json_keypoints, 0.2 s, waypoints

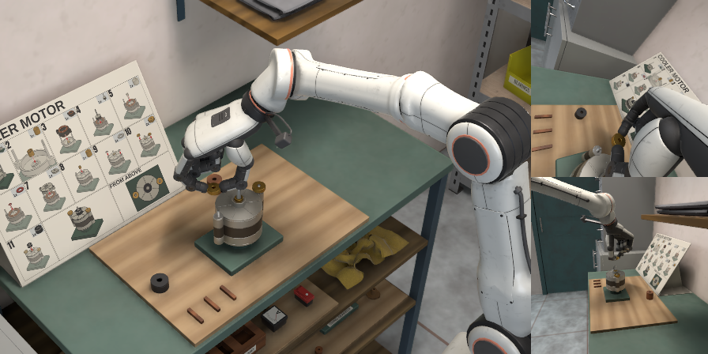R 669 35 179, 2 0 -100, 75 66 2, 8, tips 24 46 154, 25 86 156, 9 65 89, -14 60 80, -31 60 73. Camera -165 944 1325, 46 -59 -67, -78 -63 2
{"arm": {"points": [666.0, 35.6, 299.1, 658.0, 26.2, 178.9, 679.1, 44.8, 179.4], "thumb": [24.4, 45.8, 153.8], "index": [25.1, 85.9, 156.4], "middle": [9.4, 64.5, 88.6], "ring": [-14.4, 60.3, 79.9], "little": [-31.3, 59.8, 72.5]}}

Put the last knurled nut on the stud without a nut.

{"arm": {"points": [658.5, 33.2, 288.1, 652.5, 27.1, 168.0, 665.6, 42.2, 168.2], "thumb": [25.0, 51.4, 151.7], "index": [26.2, 79.1, 153.6], "middle": [9.4, 64.6, 88.5], "ring": [-14.7, 60.7, 79.8], "little": [-30.3, 58.8, 73.0]}}
